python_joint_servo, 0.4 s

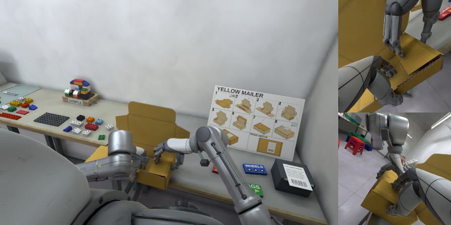R joints 27 37 -24 109 88 -73 -45, 552 -110 871, 0 32 -95, 2 95 32, 51, tips 13 16 134, 25 83 135, 7 83 135, -11 85 131. L joints 31 15 -58 113 6 -102 68, 519 -8 822, -10 1 -100, -100 1 10, 62, tips 12 -12 134, 25 -92 135, 6 -90 135, -11 -89 131. Torso joints 732. Base. Camera 4 -243 1437, 84 20 -50, 26 -96 6
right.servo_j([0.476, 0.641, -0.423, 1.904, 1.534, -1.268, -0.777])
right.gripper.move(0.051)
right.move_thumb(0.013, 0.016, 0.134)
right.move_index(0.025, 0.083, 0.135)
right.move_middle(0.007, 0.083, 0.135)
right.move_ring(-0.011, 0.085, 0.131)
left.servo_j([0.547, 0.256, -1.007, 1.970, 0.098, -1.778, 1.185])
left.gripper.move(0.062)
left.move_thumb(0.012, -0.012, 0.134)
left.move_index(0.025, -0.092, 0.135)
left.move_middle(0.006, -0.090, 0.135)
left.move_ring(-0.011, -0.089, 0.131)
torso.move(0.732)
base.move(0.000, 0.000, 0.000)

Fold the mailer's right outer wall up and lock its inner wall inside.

right.servo_j([0.501, 0.640, -0.456, 1.905, 1.492, -1.279, -0.748])
right.gripper.move(0.037)
right.move_thumb(0.015, 0.028, 0.133)
right.move_index(0.025, 0.084, 0.135)
right.move_middle(0.006, 0.083, 0.135)
right.move_ring(-0.011, 0.084, 0.131)
left.servo_j([0.543, 0.251, -0.998, 1.939, 0.144, -1.776, 1.171])
left.move_thumb(0.012, -0.014, 0.134)
left.move_index(0.025, -0.086, 0.136)
left.move_middle(0.007, -0.096, 0.137)
torso.move(0.730)
